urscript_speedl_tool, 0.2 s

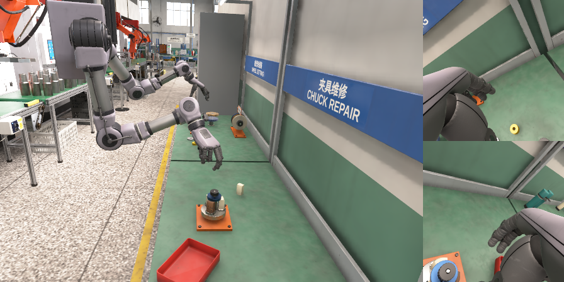R 12 426 937, 0 100 0, 73 0 -69, 52, tips 15 14 124, 24 81 125, 5 80 125, -11 40 66, -27 38 60. L -67 335 1717, 0 100 0, -95 0 -31, 96, tips 15 12 123, 26 -105 124, 5 -106 125, -16 -106 122, -40 -102 103. Base. Camera 685, 2 34 94, 100 -4 0

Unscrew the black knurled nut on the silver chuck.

speedl(in_tool([0.034, 0.000, 0.102, 0.03, 0.01, 1.20]), a=5) # right
rq_move(130) # right
set_thumb([0.000, -0.011, 0.000]) # right
set_index([0.000, 0.005, 0.000]) # right
set_middle([0.000, 0.011, 0.005]) # right
set_ring([0.000, -0.006, -0.006]) # right
set_little([0.000, -0.003, -0.004]) # right
speedl(in_tool([0.000, 0.000, 0.000, 0.00, 0.00, 0.00]), a=5) # left
rq_move(0) # left
set_thumb([0.000, 0.000, 0.000]) # left
set_index([0.000, 0.000, 0.000]) # left
set_middle([0.000, 0.000, 0.000]) # left
set_ring([0.000, 0.000, 0.000]) # left
set_little([0.000, 0.000, 0.000]) # left
set_base([0.000, 0.000, 0.00])
